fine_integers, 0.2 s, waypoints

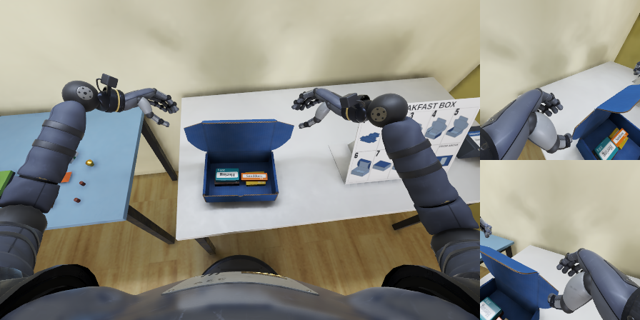R 556 -180 275, 9 56 -82, 96 17 22, 50, tips 15 14 124, 21 79 126, 4 80 126, -13 80 122, -27 82 109. L 577 223 252, -16 -65 -74, -97 23 0, 50, tips 15 -14 124, 20 -79 125, 4 -80 125, -13 -80 122, -27 -82 109. Base. Head 0 58. Camera 119 0 726, 52 0 -85, 0 -100 0
55571,-17970,27518,-16982,-21643,-7425,5017,1464,1424,12424,2122,7921,12551,423,7962,12554,-1266,7988,12178,-2728,8174,10908,57712,22289,25192,15485,-19668,5928,5013,1495,-1433,12420,2050,-7914,12532,416,-7979,12548,-1257,-7988,12178,-2720,-8236,10886,0,0,0,15,10177

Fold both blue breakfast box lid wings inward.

58921,-21695,25155,-14880,-20031,-5668,4995,1460,1363,12431,2114,7933,12568,420,7973,12549,-1257,7934,12179,-2716,8228,10896,57566,22322,25138,15483,-19741,5954,4964,1515,-1402,12406,2051,-7981,12533,412,-7987,12543,-1260,-7952,12176,-2725,-8216,10889,-4,-1,1,21,10177
